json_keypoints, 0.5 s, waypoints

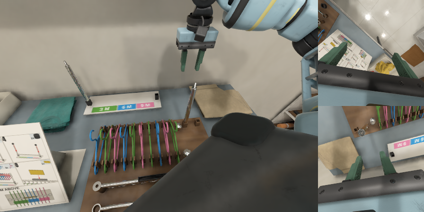R 444 -384 311, 0 -1 -100, 54 84 -1, 42. L 315 443 461, 0 0 -100, 0 100 0, 110. Base. Head -37 47. Camera 189 -49 538, 54 -41 -73, -61 -80 0
{"right": {"points": [443.8, -383.5, 430.5, 426.8, -410.6, 310.8, 460.3, -358.1, 310.3]}, "left": {"points": [314.4, 443.0, 581.3, 314.7, 508.1, 461.3, 314.8, 378.1, 461.2]}, "base": [0.0, 0.0, 0.000], "head": [-0.651, 0.819]}

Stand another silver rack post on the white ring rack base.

{"right": {"points": [393.2, -367.0, 428.5, 377.9, -394.1, 308.5, 409.3, -340.3, 308.5]}, "left": {"points": [314.0, 443.2, 581.3, 314.4, 508.3, 461.4, 314.4, 378.3, 461.3]}}
